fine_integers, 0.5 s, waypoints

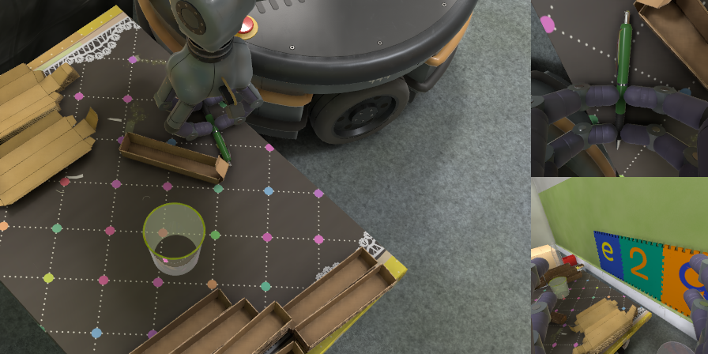R 568 -2 515, 31 94 -12, 94 -32 -9, 151, tips 22 -87 176, 22 87 176, -22 87 176, -22 -87 176. L 277 268 205, 0 0 -100, 100 4 0, 4, tips 22 13 154, 22 -10 154, -22 -11 155, -22 11 155. Camera 498 853 1205, -23 -41 -88, -93 37 7
56755,-245,51452,-15687,-10335,-13042,15130,2211,-8739,17601,2211,8719,17607,-2211,8719,17607,-2211,-8719,17607,27665,26790,20537,21692,22673,-27,370,2211,1290,15444,2211,-999,15423,-2211,-1094,15462,-2211,1082,15466

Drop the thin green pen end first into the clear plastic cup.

56746,-249,51476,-15688,-10336,-13041,15130,2211,-8739,17601,2211,8718,17607,-2211,8718,17607,-2211,-8718,17607,29631,28546,27544,18961,22928,103,0,2211,628,15036,2211,177,14774,-2211,201,14748,-2211,-179,14752
